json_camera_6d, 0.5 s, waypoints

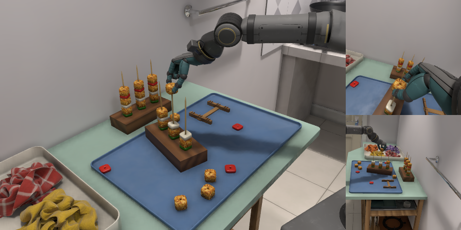R -1 -78 853, -36 90 25, -51 -42 75, 12, tips 16 22 105, 12 55 105, 6 38 53. Base. Camera 578, -5 -86 -51
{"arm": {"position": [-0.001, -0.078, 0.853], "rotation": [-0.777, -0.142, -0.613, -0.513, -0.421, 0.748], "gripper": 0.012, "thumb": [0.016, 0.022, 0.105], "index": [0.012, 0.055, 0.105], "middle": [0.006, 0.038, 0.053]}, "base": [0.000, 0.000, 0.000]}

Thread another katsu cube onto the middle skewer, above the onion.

{"arm": {"position": [0.001, -0.018, 0.884], "rotation": [-0.779, -0.140, -0.611, -0.513, -0.418, 0.750], "gripper": 0.000, "thumb": [0.013, 0.042, 0.099], "index": [0.016, 0.035, 0.098], "middle": [0.006, 0.037, 0.053]}, "base": [0.000, 0.000, 0.000]}
